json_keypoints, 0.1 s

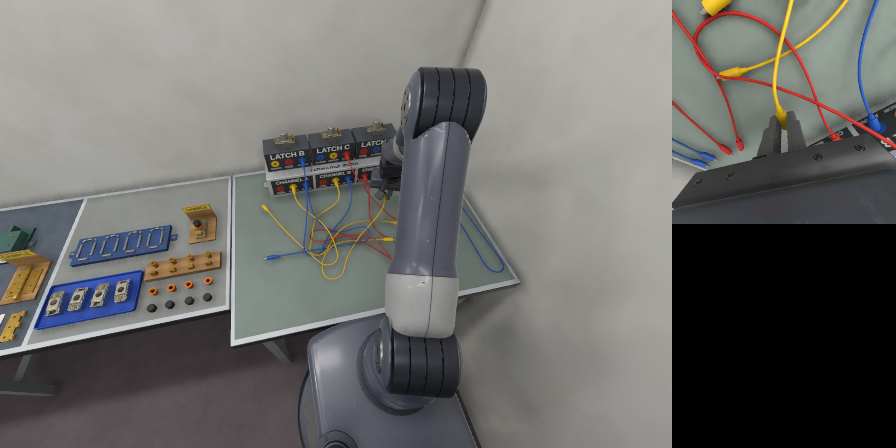R 567 -148 65, 18 -8 -98, 37 93 0, 11. Base. Camera 12 138 753, 56 -12 -82, -20 -98 0
{"arm": {"points": [544.8, -139.0, 182.6, 561.1, -163.0, 65.1, 572.7, -134.0, 64.9]}, "base": [0.0, 0.0, 0.000]}

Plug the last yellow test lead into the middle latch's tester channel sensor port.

{"arm": {"points": [582.3, -152.2, 177.6, 606.0, -165.4, 60.3, 608.1, -145.2, 60.2]}}
